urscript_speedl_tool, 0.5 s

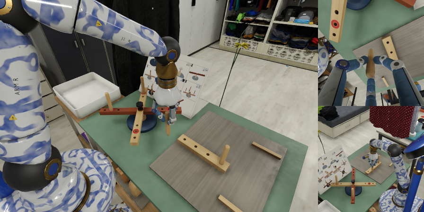R 17 409 430, 1 100 0, 98 -1 -18, 13, tips 0 -16 146, 12 7 146, -12 7 146. Base. Camera 1419, -2 63 78, 100 4 0

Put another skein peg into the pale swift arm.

speedl(in_tool([0.025, -0.231, -0.034, -0.01, 0.01, -0.29]), a=5)
rq_move(255)
set_thumb([0.000, 0.000, 0.000])
set_index([0.000, 0.000, 0.000])
set_middle([0.000, 0.000, 0.000])
set_base([0.000, 0.000, 0.000])
